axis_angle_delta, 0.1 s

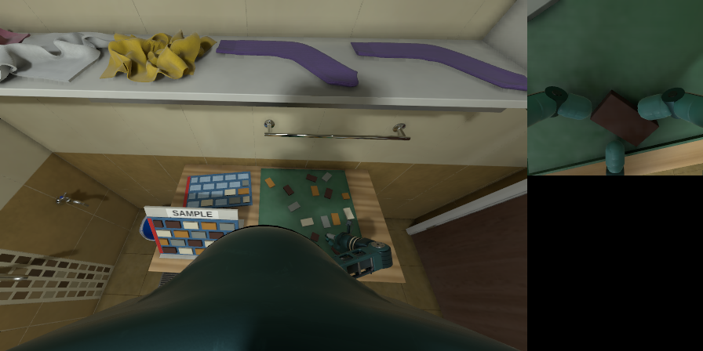R 246 -328 15, 0 0 -100, -76 -65 0, 47, tips 0 -32 136, 27 16 136, -28 16 137. Base. Head 0 57. Camera 100 0 863, 54 0 -84, 0 -100 0

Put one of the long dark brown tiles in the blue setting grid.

position: 0.0 -0.1 -0.4; rotation: -0.95 0.31 0.07 0.1; gripper: 4.7; thumb: 0.0 0.0 0.0; index: -0.1 0.0 0.0; middle: 0.0 0.0 0.0
base: 0.0 0.0 0.0
head: 0.2 0.0
